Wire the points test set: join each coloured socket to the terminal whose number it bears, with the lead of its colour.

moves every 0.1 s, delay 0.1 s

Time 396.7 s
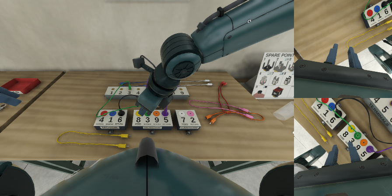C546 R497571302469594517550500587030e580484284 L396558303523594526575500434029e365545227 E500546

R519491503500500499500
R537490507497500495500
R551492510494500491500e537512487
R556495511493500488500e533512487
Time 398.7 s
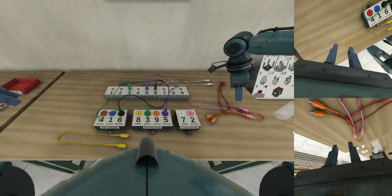C546 R603577324547583471551501586030e615511278 L396557302523594526575500434029e365545227 E500546

R542532509493499487500e497524517
R529533506495499490500e497522514
R515527504498499494500e498520511
R505516502e500513505
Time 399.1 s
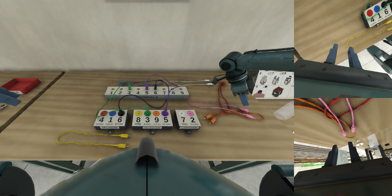C546 R618590326560572464550501587030e614520284 L396558303523594526575500434029e365545227 E500546

R501506501500500499500e500506502
hold
hold
R512509494500498500500
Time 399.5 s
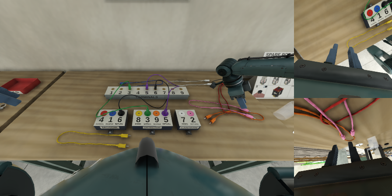C546 R619593327561571464550501587030e614522284 L396558302523594526575500434029e365545227 E500546

R523518487501497500500e517515484
R529524483501497500500e521521479
R527523485500497500500e518521480
R518520490500498499500
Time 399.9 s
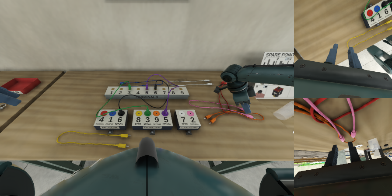C546 R628600322562571467547500588030e621529277 L396557303523594526575500434029e365545227 E500546

R509516495
R502513499
R501511500e500507501
R500507500e501505499
